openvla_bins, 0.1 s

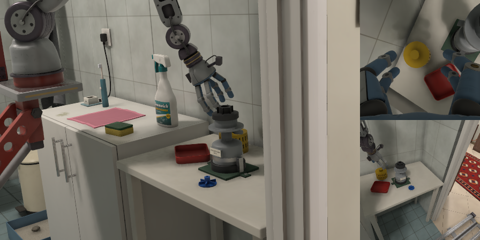R 130 -55 1603, 54 82 17, -42 44 -79, 85, tips 18 -51 147, 18 50 147, -18 51 147, -18 -51 147. Base. Camera 525, -8 -97 -25

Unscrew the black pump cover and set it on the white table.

127 125 122 135 138 135 175 128 130 128 128 126 128 128 127 128 128 129 128 128 128 128
